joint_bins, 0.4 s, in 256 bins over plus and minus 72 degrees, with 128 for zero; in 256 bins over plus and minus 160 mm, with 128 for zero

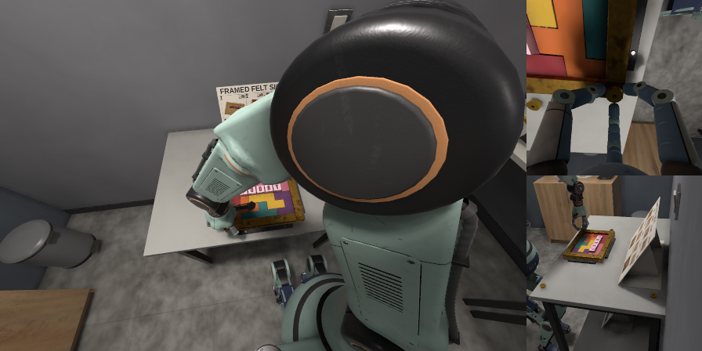R joints -48 19 124 -15 30 -94, 240 298 53, 0 1 -100, -90 43 0, 31, tips 0 -23 146, 20 12 146, -21 11 147. Torso joints 203. Base. Camera 45 200 656, 52 -7 -85, -14 -99 0

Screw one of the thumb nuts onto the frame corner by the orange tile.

128 128 128 128 127 37 55 128 128 128 128 128 128 128 128 128 128 128 128 128
